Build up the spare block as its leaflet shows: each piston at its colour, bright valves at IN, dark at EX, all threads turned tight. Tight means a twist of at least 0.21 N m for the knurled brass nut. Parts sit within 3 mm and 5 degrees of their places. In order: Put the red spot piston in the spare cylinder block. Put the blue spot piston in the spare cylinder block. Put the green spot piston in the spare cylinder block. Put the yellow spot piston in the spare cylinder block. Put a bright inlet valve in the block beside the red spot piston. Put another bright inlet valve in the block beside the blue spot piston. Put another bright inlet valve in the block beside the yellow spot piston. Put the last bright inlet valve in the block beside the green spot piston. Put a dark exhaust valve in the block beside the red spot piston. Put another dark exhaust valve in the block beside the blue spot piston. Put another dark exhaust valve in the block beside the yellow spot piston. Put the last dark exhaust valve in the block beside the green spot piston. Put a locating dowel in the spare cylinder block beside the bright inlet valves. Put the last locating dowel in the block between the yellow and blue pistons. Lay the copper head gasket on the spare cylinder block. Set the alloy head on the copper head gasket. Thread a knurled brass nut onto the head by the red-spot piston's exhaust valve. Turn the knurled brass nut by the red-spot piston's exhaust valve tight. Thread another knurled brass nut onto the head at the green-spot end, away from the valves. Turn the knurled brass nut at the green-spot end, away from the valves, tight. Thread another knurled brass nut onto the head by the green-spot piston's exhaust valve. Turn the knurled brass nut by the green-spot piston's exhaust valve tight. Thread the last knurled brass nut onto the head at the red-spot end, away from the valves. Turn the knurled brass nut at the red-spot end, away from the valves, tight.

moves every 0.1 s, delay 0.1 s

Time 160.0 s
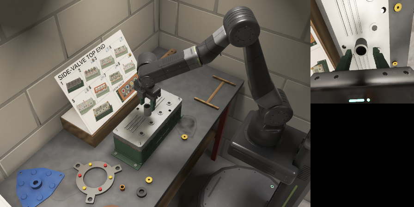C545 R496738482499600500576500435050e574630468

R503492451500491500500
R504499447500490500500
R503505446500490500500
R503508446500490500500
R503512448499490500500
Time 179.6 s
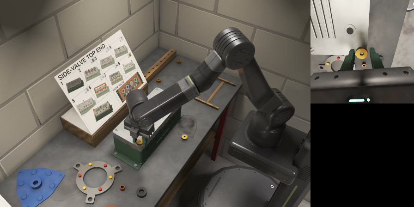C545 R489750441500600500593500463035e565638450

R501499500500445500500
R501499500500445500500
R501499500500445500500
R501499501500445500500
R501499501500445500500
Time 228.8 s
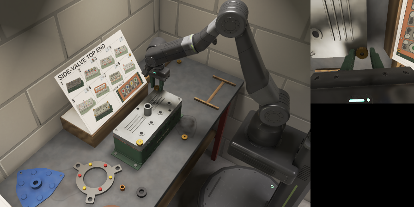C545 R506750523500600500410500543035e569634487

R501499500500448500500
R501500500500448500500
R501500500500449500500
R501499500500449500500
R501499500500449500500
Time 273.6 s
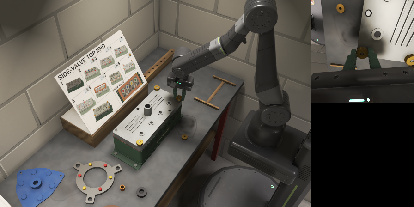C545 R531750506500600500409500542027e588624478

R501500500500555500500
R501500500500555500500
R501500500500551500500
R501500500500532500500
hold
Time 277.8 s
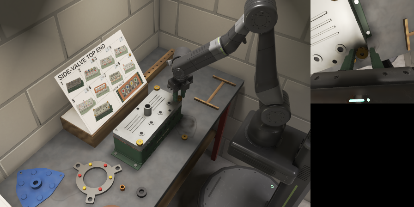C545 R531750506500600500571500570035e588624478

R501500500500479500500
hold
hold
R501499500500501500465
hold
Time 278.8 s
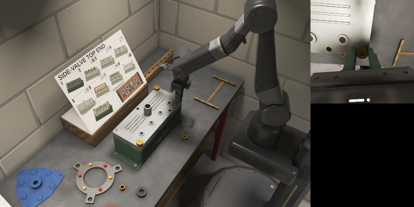C545 R531750506500600500545500589027e588624478

R501500500500550501500
R501500500500551501500
R501500500500551500500
R501500500500552500500
R501500500500552500500
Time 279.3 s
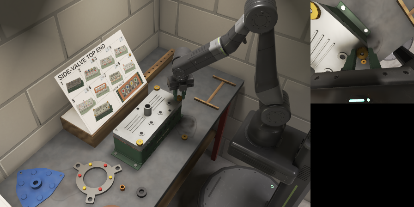C545 R531750506500600500599500516027e588624478

R501500500500551500500
R500500500500551500500
R500500500500551500500
R500500500500551500500
R500500500500551500500
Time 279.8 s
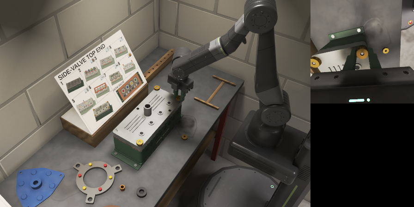C545 R531750506500600500568500427027e588624478

R500500500500551501500
R500500500500552500500
R500500500500552500500
R500500500500551500500
R500500500500551500500
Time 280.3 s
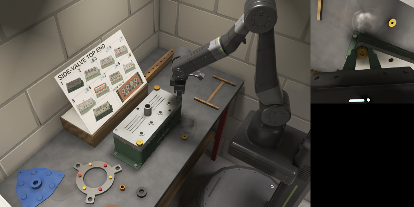C545 R531750506501600500477500403027e588624478

R500500500500551500500
R500500500500551500500
R500500500501551500500
R500500500501552500500
R501500500500552500500
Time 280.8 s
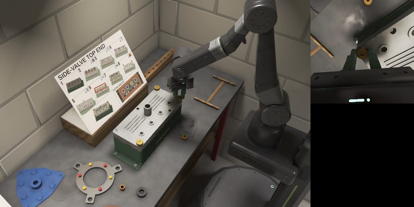C545 R531750506500600500407500464027e588624478

R501500500500551500500
R501500500500551500500
R501500500500551500500
R501500500500551500500
R501500500500551500500
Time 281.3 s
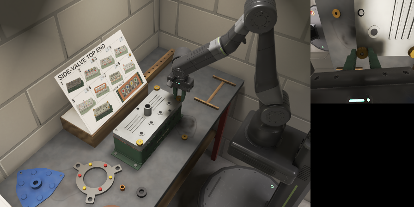C545 R531750506500600500418500557027e588624478

R501500500500552500500
R501500500500552500500
R501500500500548500500
R501500500500529500500
R501500500500510500500
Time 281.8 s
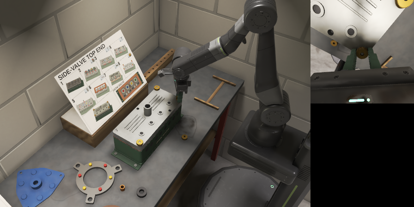C545 R531750506500600500495500600027e588624478

hold
hold
R501500500500500500510
R501500500500500500508
hold
hold
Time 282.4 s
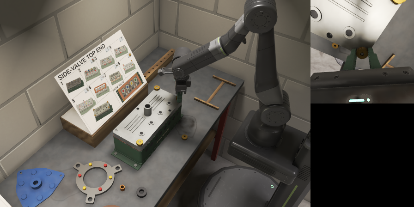C545 R531750506500600500499500600036e588624478

R500499500500496500500
R500499500500478500500
R501500500500459500500
R501500500500450500500
R501499500500449500500
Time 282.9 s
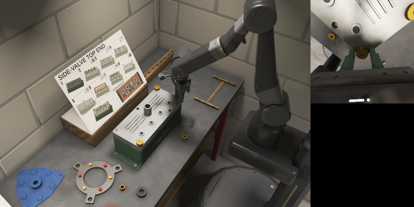C545 R531750506500600500458500591035e588624478

R501499500500449500500
R501499500500449500500
R501500500500449500500
R501500500500449500500
R500500500500449500500
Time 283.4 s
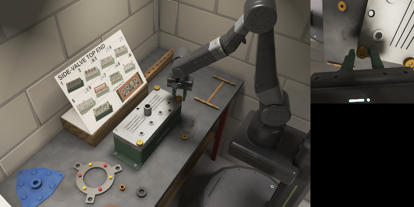C545 R531750506500600500401500516035e588624478

R500499500500449500500
R501499500500449500500
R501499500500448500500
R501500500500448500500
R501500500500449500500
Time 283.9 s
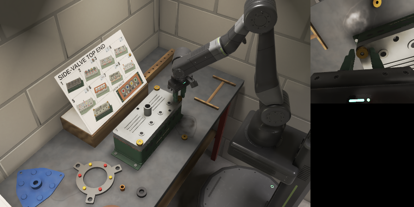C545 R531750506500600500432500427035e588624478

R501500500500449500500
R501499500500449500500
R501499500500449500500
R501499500500449500500
R501500500500449500500
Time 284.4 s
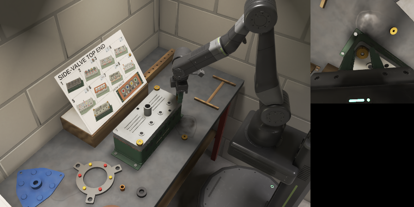C545 R531750506500600500522500402035e588624478

R500500500500449500500
R500500500500449500500
R501499500500449500500
R501499500500449500500
R501499500500448500500
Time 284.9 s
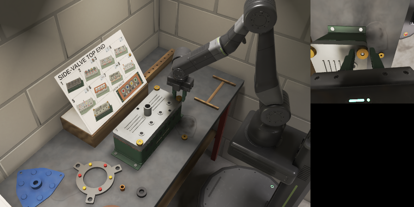C545 R531750506500600500593500463035e588624478

R501500500500448500500
R501500500500449500500
R501500500500449500500
R501499499500449501500
R501499499500449501500
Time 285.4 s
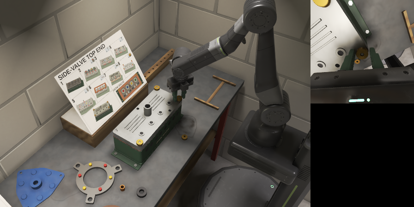C545 R531750506500600500582500557035e588624478

R501499500500452500500
R500500500500470500500
hold
hold
hold
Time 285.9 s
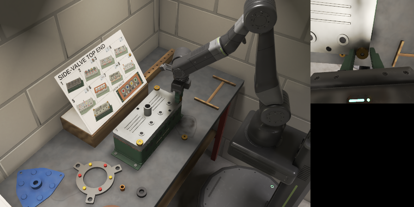C545 R531750506500600500540500592035e588624478

R501499500500500500465
hold
hold
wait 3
R501500500500512500500
R501500500500533500500
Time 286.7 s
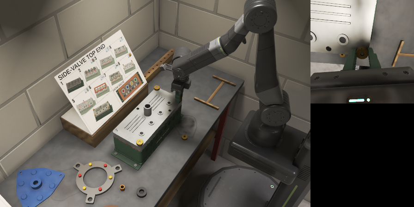C545 R531750506500600500539500592027e588624478

R501500500500546500500
R501500500500550500500
R501500500500551500500
R501500500500552500500
R501500500500552500500
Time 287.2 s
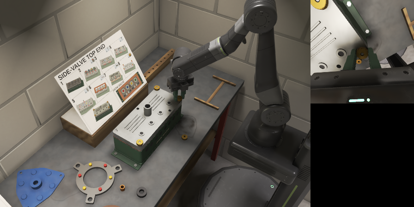C545 R531750506500600500594500535027e588624478

R501500500500551500500
R500500500500551500500
R500500500500551500500
R500500500500551500500
R500500500500551500500
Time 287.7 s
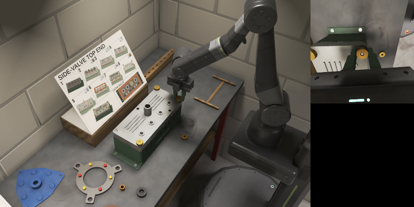C545 R531750506500600500581500442027e588624478

R500500500500551500500
R500500500500552500500
R500500500500552500500
R500500500500551500500
R500500500500551500500
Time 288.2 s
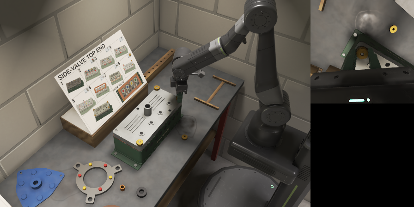C545 R532750506500600500497500400027e588624478

R500500500500551500500
R500500500500551500500
R501500500500552500500
R501500500500553500500
R501500500500552500500
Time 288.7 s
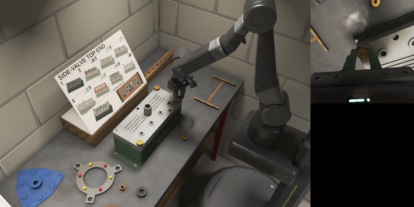C545 R531751506500600500416500446028e588624478

R501500500500540500500
R501500500500520501500
hold
hold
R501500500500501500517
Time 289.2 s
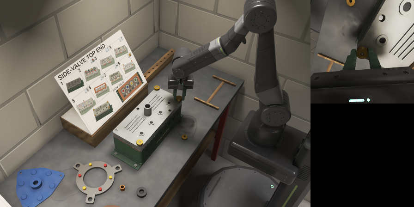C545 R531751506500600500400500499027e588624478

hold
hold
hold
R500498500
R500491499
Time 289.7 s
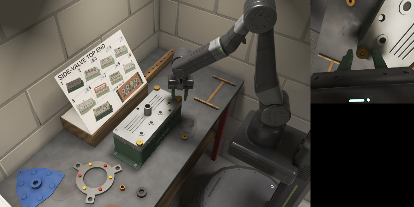C545 R531751506500600500400500499044e588624478

R501484497500498500500
R504483489500494500500
R506487479500490500500
R507495470500486500500
R509503465500484500500
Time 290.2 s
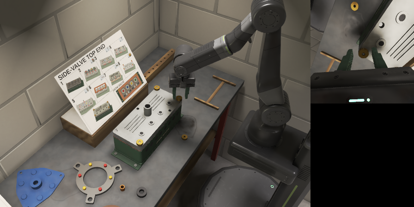C545 R532744501500600500400500491044e594622475

R509509464500483500500
R508514466500483500500
R507521471499483500500
R506526476499483500500
R505531482500483500500
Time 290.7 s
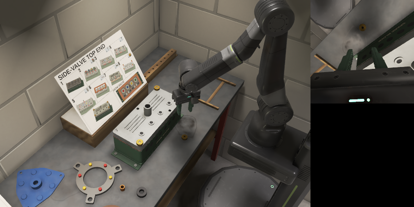C545 R537751483500600500408500460044e595621469

R504534487500483500500
R502535492499484500500
R501533495499486500500
R501526497500490500500
R502519499500494500500
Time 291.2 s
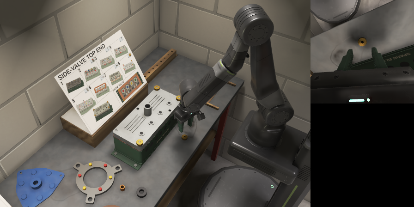C545 R538769476500600500425500434044e579628465

R502510500
hold
hold
R500505501
R500512501
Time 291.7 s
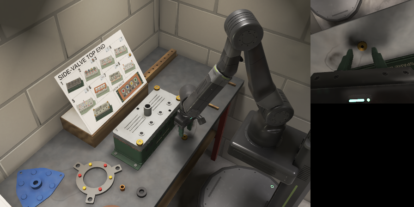C545 R539774476501600500429500430044e573631464

R501517500
R501519500
R501517500
R501512501
R501506500
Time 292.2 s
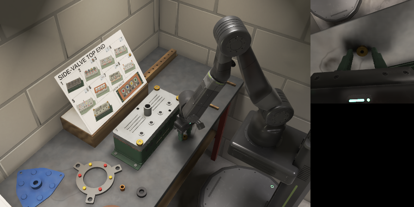C545 R538783476501600500428501430044e564637463

hold
hold
hold
R501499501500500501460
R501499501500500501460
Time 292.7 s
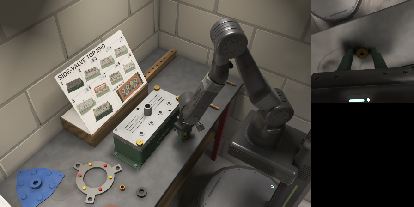C545 R538785476500600500428500430044e563638462

R501500500500500500460
R501500500
R501500500500500500473
hold
R501494500
R501484500500499500500
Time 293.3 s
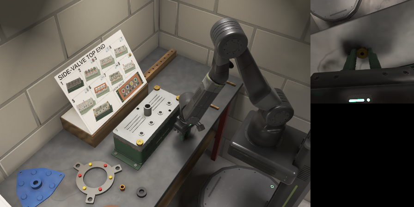C545 R538785476500600500428500430027e563638462

R500471500500495500500
R498459500500489500500
R495453500500485500500
R491451498500483500500
R485453497500481500500
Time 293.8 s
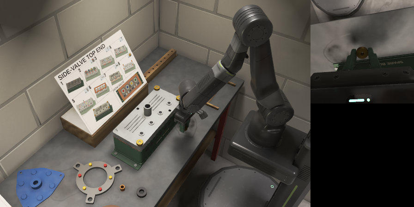C545 R537765475500600500442500418027e580627464

R478457495500481500500
R471463494500482500500
R464469492500482500500
R459476491500481500500
R455484490500481500500
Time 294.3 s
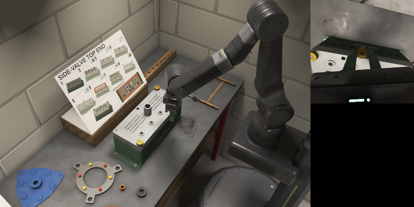C545 R521744472500600500475500403027e590623465

R453490490500482500500
R453495490500482500500
R453499490500481500500
R452501490500481501500
R452501489499482501500
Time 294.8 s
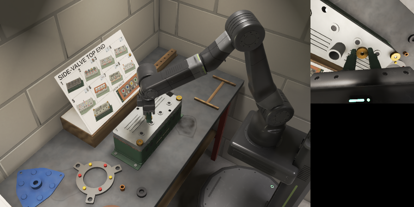C545 R495741466501600500511500401027e574631462

R453501489499482501500
R454502490500482501500
R454502490500483501500
R461504492500487501500
R474508495500493501500
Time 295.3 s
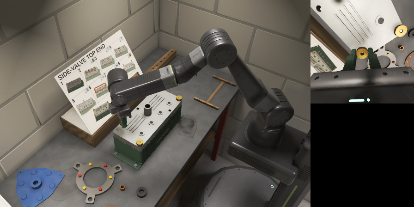C545 R468742460500600500543500410027e555645458

R487507497
R496503499500499500500
hold
hold
hold
hold
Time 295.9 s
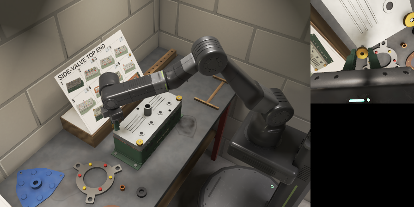C545 R462745459500600500547500412027e548651457

hold
R502498500
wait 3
R502504500
R502509500
R501510500
R501508501500504501500
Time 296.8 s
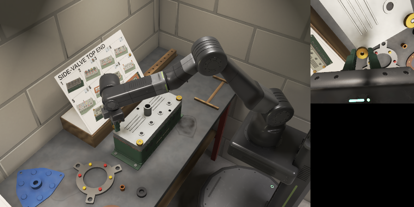C545 R463747458501600500547500412027e548651457

R501504501500523501500
R502500501500543500500
R502500500500551500500
R502500500500553500500
R502500500500553500500
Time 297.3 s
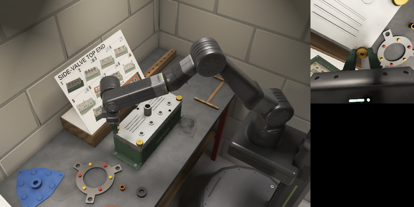C545 R463749458500600500495500400027e547652457

R502500500500553500500
R502500500500553500500
R502500500500553500500
R502500500500554500500
R502500500500554500500
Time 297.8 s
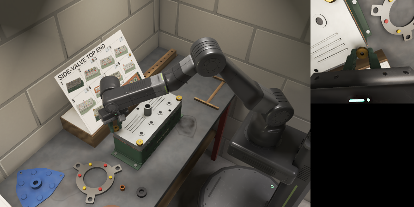C545 R463749459500600500413500451027e547652457

R502500500500553500500
R502500500500553500500
R501499500500553500500
R501499501500553500500
R501499501500553501500
